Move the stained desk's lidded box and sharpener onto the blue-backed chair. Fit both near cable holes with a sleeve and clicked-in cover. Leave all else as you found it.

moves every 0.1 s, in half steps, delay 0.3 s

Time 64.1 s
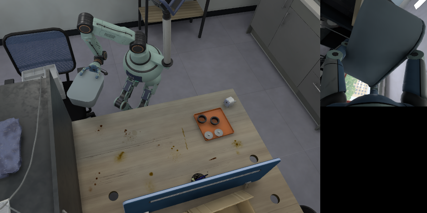C555 R391855545480495402503400505112t500437652i554533649m444535649e392774591

R430528485503538495500
R432526471503540495500
R434520458503540500500
R438516449502538501500
R443508442500538503500
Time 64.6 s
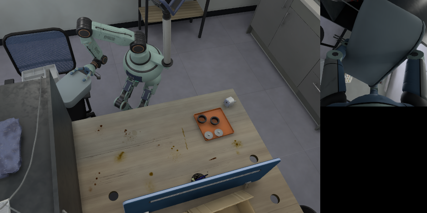C555 R368864546444501417499400500112t500437652i554533649m444535649e391779582

R445502439499540504500
R451496438497540508500
R454492438496540509500
R454490438495540511500
R451492438495538511500
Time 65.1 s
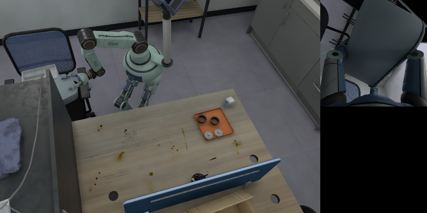C555 R353867533421502439500400496112t500437652i554533649m444535649e398780561

R448496441494538508500
R444500443494540505500
R440506443493538503500
R437516440494536498500
R445534446493530495500
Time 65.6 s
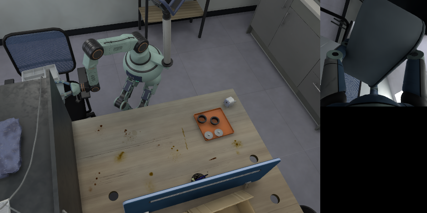C555 R336866517403495475506400497112t500437652i554533649m444535649e412784539

R458554458495522497500
R477578474496512499500
R492596487
R500604493
R502606497
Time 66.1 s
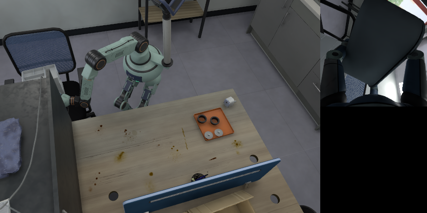C555 R323879507400498500502400500112t500437652i554533649m444535649e413802531

R502606497
R501606498
R495594507499500502500
R488582514
R478564521
